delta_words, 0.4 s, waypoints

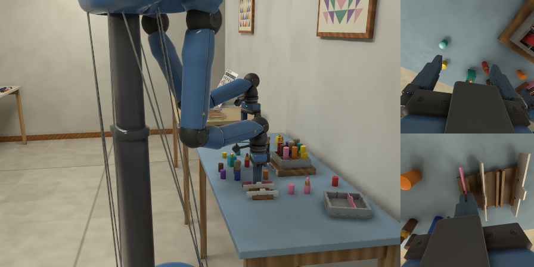R 221 591 1386, 0 100 0, 7 0 -100, 2. L 235 464 1732, 0 100 0, 46 0 -89, 94. Base. Camera 625, 0 27 96, 100 1 0

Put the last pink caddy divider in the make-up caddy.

R right 9 up 61 near 6 ccw 3 close 2 L right 0
